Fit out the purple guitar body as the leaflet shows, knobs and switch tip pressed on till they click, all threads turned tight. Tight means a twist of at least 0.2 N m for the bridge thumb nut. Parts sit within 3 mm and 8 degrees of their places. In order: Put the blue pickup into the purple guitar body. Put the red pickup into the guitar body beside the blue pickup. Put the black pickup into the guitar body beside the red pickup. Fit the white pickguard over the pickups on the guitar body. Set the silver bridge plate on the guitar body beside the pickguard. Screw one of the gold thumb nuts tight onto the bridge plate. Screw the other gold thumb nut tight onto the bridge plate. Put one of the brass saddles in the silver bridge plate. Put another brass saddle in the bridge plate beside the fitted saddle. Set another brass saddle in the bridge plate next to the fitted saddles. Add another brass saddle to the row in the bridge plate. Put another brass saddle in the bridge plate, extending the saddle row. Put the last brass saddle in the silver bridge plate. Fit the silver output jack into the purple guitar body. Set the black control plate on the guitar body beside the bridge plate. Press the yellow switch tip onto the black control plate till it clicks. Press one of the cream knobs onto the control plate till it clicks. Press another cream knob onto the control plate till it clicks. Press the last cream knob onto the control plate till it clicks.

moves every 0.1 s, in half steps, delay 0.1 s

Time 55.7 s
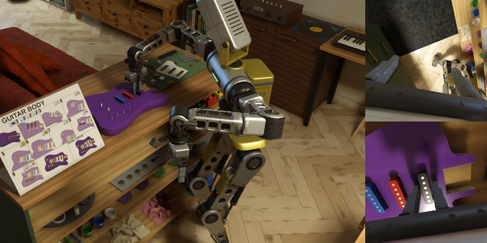C536 R451788702499600501566500576025e504721750 L506744510500600500475500597110e578694511

hold
hold
hold
R500482500
R500462500500498500503
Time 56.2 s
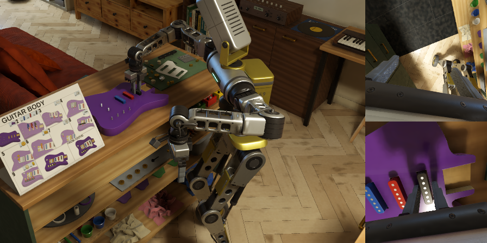C536 R452789702499600501566500576025e504721750 L506744510500600500475500597110e578694511

R501448504500494500500
R507446510500488500507
R510464520500478500500
R515486529501468499508
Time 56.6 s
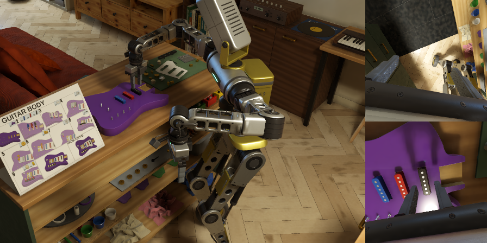C536 R452778703499600501562500579035e506719751 L506744510500600500475500597110e578694511

R517494531501464499500
R517494531501462499507
R515496532500462497500
R515496532500464497508
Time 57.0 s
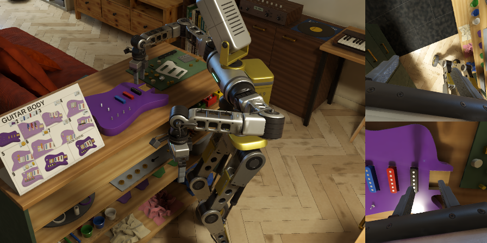C536 R456776710499600502539499592050e512720755 L506744510500600500475500597110e578694511

R518496532501464499500
R518496532501464499507
R517496533500464500500
R515496532500462500508
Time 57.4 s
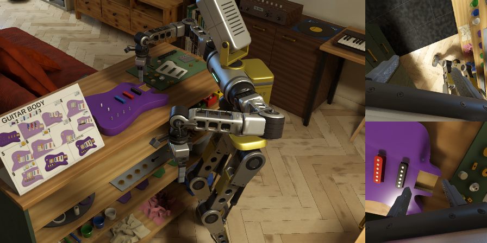C536 R459775717500600502512498599065e518720758 L506744510500600500475500597110e578694511

R518494532501462499500
R518494532500464497506
R517498531500464497500
R517500531501462499504
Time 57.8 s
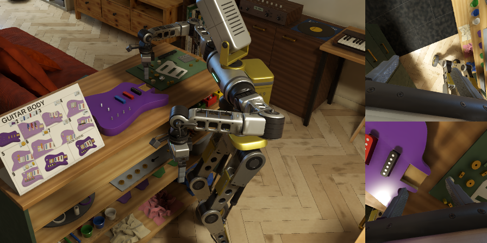C536 R463774724500600502484498599079e525721760 L506744510500600500475500597110e578694511

R520502531501462499500
R522504531501464499504
R521506529500464497500
R520508528500464497504e530508503
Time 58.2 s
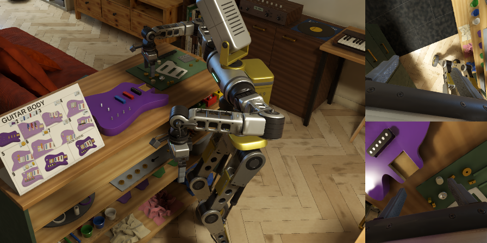C536 R467774731501600503456497590087e531722762 L506744510500600500475500597110e578694511

R520508528500464497500e532512503
R520506528500466500500
R512502516500478500500
hold
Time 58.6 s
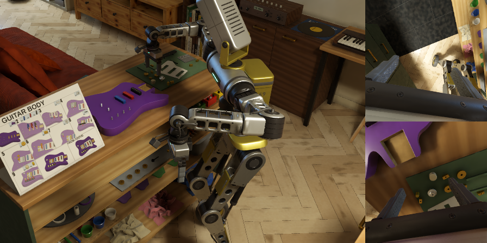C536 R472776737501600503434498575091e538724763 L506744510500600500475500597110e578694511

R500500500
hold
R503500503500498500504
R509502513500484500500
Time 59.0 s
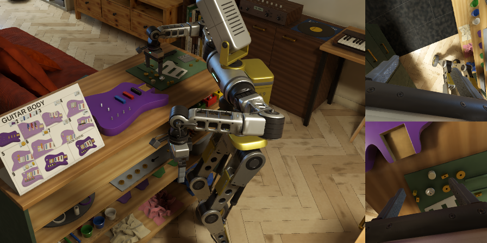C536 R472776738501600503431498573091e539724763 L506744510500600500475500597110e578694511

R517506525500470497508
R521508529500464497500
R520508528500464497504
R520506528500464497500
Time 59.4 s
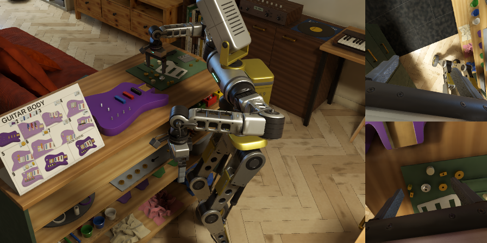C536 R475777743502600504419499558099e543724763 L506744510500600500475500597110e578694511

R521506529501464499504
R521506529500462500500e527510497
R523506528499462499503
R523508528500464497500
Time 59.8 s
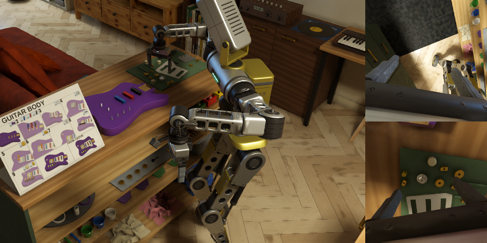C536 R480778749502600505406500533107e549725763 L506744510500600500475500597110e578694511

R524508527500464497500
R526506523500462497500
R529506520500462497500
R530506519500464497500
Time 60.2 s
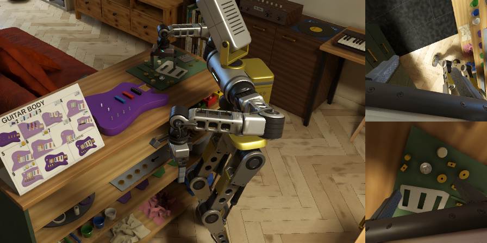C536 R485780755502600505400502505110e555725762 L506744510500600500475500597110e578694511

R532508517500464497500e534506493
R532508517500464497500
R530508519500464497500
R530508519500462497500
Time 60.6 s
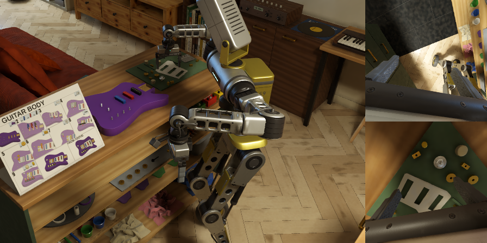C536 R492781759503600506403504477110e563725761 L506744510500600500475500597110e578694511

R530508519500462497500
R530508519500464497500e527500492
R530508519499464496500e527502492
R530506519497464497500e526502490
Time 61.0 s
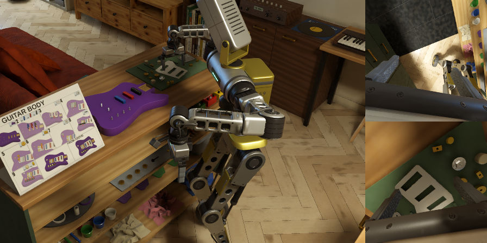C536 R499783763503600506413506451110e569725759 L506744510500600500475500597110e578694511

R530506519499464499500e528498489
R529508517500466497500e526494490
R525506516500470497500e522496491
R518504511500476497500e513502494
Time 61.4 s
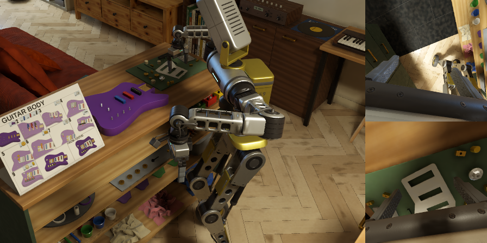C536 R505785767503600506430507429110e575724757 L506744510500600500475500597110e578694511

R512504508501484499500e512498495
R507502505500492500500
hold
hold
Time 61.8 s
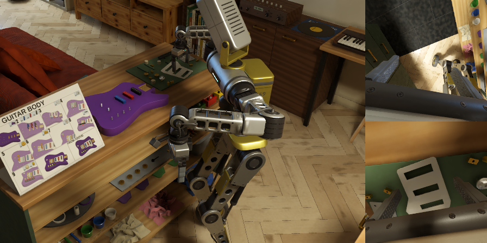C536 R508786769503600507440508421110e578724756 L506744510500600500475500597110e578694511

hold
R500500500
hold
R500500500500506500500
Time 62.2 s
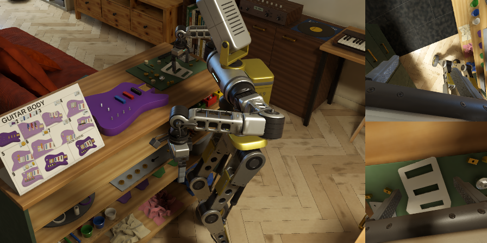C536 R508786769503600507440507421110e578724756 L506744510500600500475500597110e578694511

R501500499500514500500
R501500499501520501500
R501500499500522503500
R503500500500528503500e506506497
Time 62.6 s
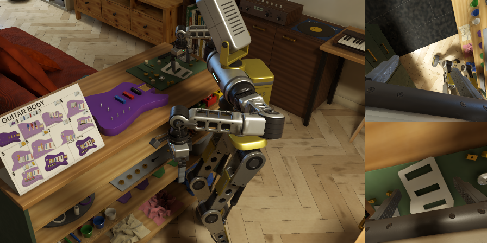C536 R509786769503600507431507428110e578724756 L506744510500600500475500597110e578694511

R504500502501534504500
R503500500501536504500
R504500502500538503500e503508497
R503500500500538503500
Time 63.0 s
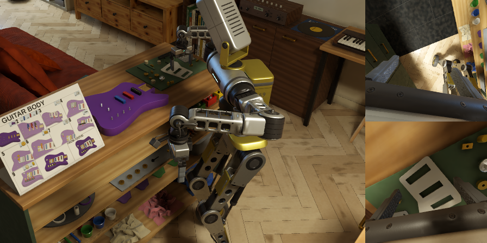C536 R509786769502600506415505448110e579725755 L506744510500600500475500597110e578695511

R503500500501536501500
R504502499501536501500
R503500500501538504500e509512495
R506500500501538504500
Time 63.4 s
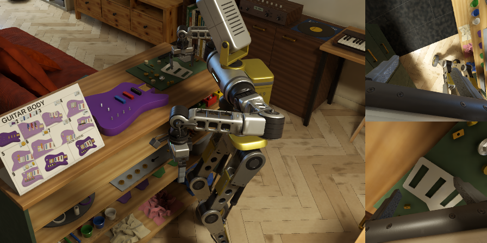C536 R510786769502600506403504475110e580726755 L506744510500600500475500597110e578694511

R506500500500538503500
R503500500500536503500
R501500499500536503500e503508497
R503500500500538503500
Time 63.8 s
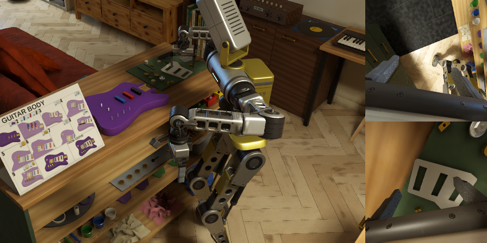C536 R511786769501600506400501503110e581727754 L506744510500600500475500597110e578694511

R503502500500538503500
R503502500500538503500
R503500500500538503500e507508496
R506500500500536503500
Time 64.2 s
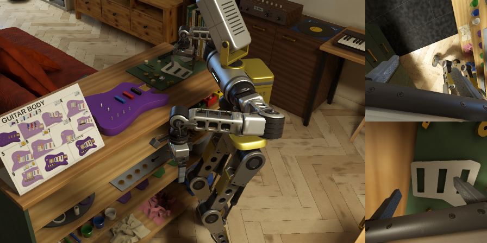C536 R512786769501600505405499532110e582728753 L506744510500600500475500597110e578694511

R503500500500536503500
R503500500500538503500e504510496
R503500500500538503500
R506500500500538503500
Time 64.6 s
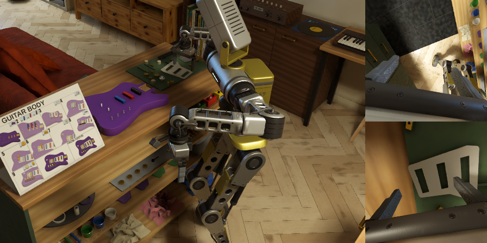C536 R512786769500600505419497558110e583730752 L506744510500600500475500597110e578694511

R504500499500536503500
R501500499500536503500e504512496
R503500500500538503500
R503500500500538503500
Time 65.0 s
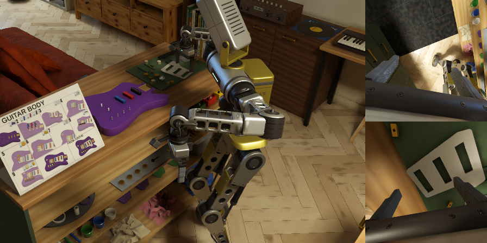C536 R513786769499600505438496579110e584732752 L506744510500600500475500597110e578694511

R504500502500538503500
R503500500498536504500e507514493
R503500500498536504500
R503500500500538503500
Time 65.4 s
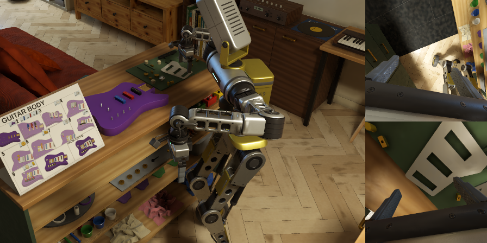C536 R514786769498600504463495593110e585733751 L506744510500600500475500597110e578694511

R504500499499538501500
R504500499499538501500e502512496
R504500502500538503500
R503502500500536503500e506496497
